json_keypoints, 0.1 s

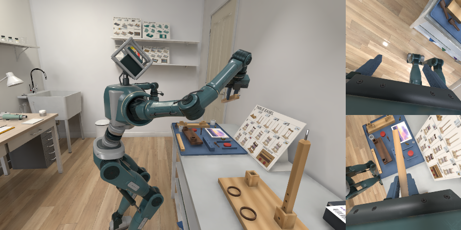R 465 -421 371, 25 41 -88, 86 -51 1, 20. L 330 332 135, 0 0 -100, 0 -100 0, 110. Base. Camera -180 -1063 514, 43 86 -28, 90 -44 3
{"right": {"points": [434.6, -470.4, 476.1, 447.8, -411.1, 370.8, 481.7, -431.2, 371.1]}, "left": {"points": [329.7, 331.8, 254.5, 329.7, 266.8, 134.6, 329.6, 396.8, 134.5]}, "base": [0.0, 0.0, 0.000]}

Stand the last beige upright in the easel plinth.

{"right": {"points": [434.2, -471.8, 478.6, 454.0, -419.5, 372.0, 471.4, -429.7, 372.1]}, "left": {"points": [329.6, 331.8, 254.6, 329.6, 266.7, 134.6, 329.6, 396.7, 134.6]}, "base": [0.0, 0.1, 0.000]}
